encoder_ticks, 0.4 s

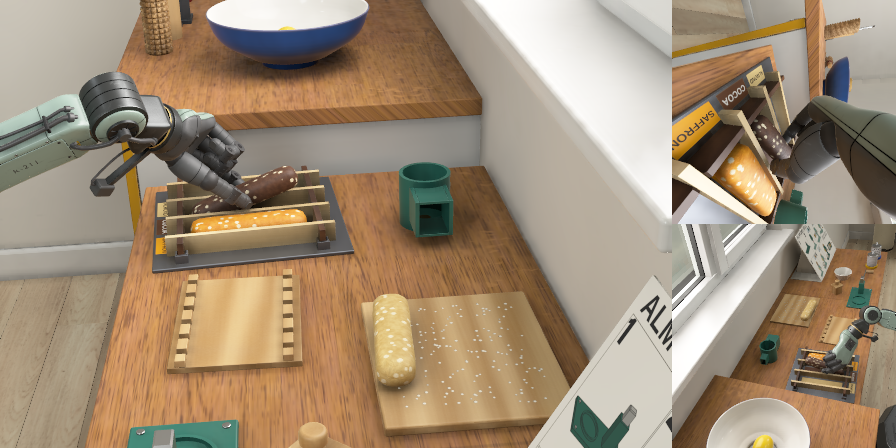R joints 0 -7 115 36 -66 -101, 560 103 851, 69 -8 -72, 12 99 -1, 17, tips 20 32 149, 20 82 150, 8 54 76, -14 51 68. Torso joints 655. Camera 384 -1215 1433, 21 88 -44, 97 -25 -4
2050,1963,3361,2454,1301,896,17,20,32,149,20,82,150,8,54,76,-14,51,68,655

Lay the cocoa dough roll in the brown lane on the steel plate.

2050,1963,3362,2455,1300,896,24,20,26,149,20,87,150,8,53,81,-14,50,73,655
